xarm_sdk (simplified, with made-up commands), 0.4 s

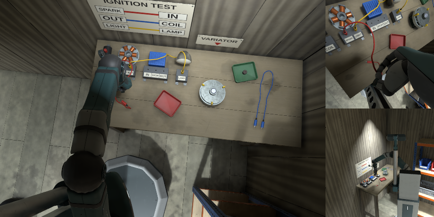R 192 517 200, -63 -7 -77, 77 -10 -62, 0, tips 18 38 107, 20 52 108, 7 44 66. Base. Camera 330 216 1222, 4 17 -98, 97 -25 -1
arm.set_servo_cartesian([191.8, 517.5, 199.6, -141.0, 6.9, 87.9])
arm.set_gripper_position(0)
arm.move_thumb(17.6, 38.3, 107.0)
arm.move_index(19.6, 51.6, 108.0)
arm.move_middle(6.8, 44.1, 65.5)
base.move(0.0, 0.0, 0.0)

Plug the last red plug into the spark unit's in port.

arm.set_servo_cartesian([170.8, 514.9, 214.4, -142.6, 16.2, 75.4])
arm.set_gripper_position(2)
arm.move_thumb(17.7, 44.5, 104.0)
arm.move_index(19.9, 45.6, 105.1)
arm.move_middle(6.8, 45.4, 62.4)
